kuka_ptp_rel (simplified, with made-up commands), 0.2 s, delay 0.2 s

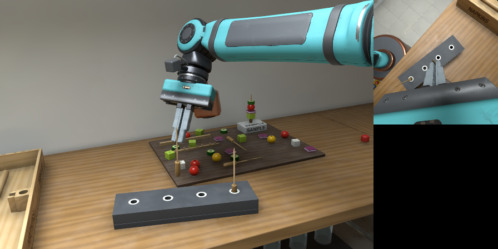R joints -39 6 87 30 97 60, 480 476 166, -44 28 -86, 38 92 10, 3. Base. Camera -182 475 419, 95 -3 -32, -4 -100 -5

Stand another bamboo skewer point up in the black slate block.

PTP_REL {A1 -0.16, A2 0.45, A3 0.80, A4 1.33, A5 0.14, A6 0.89}
GRIP(6.1)
